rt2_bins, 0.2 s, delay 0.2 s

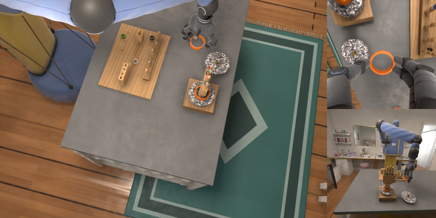R 915 -102 956, -1 1 -100, -96 29 1, 61, tips 0 -42 177, 15 42 178, -15 41 178. Base. Camera 884 -809 2147, -5 29 -96, 98 20 1

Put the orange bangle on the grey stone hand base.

0 155 118 114 128 128 142 178 128 128 128 128 128 128 128 128 128 128 128 128
